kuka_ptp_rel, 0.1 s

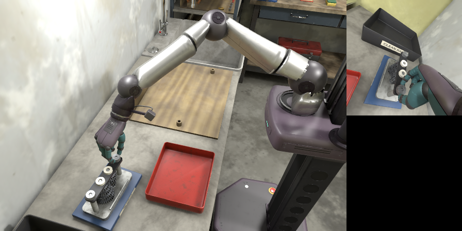R joints 11 70 61 69 -42 37 -28, 643 294 991, 0 0 -100, 42 91 0, 12, tips 11 27 124, 19 63 125, 6 45 69, -10 42 62, -21 40 56. Torso joints 772. Base. Camera 357 810 1697, 13 -72 -68, -98 -20 1

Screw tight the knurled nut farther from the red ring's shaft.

PTP_REL {A1 0.02, A2 -0.03, A3 0.00, A4 0.05, A5 0.00, A6 -0.02, A7 0.02}
GRIP(0.0)
SET_thumb({thumb_x -0.1, thumb_y -6.7, thumb_z 1.5})
SET_index({index_x -1.9, index_y 6.9, index_z 2.1})
